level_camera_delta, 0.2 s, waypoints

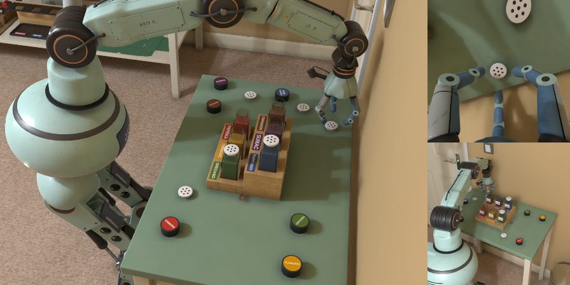R 348 908 1120, 0 100 0, 90 0 43, 55, tips 0 -36 147, 31 18 146, -31 18 146. Base. Camera 954, 0 67 74, 100 0 0

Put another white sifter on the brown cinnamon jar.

R498530500500501500484t500511500i493496500m507496500 B500500500
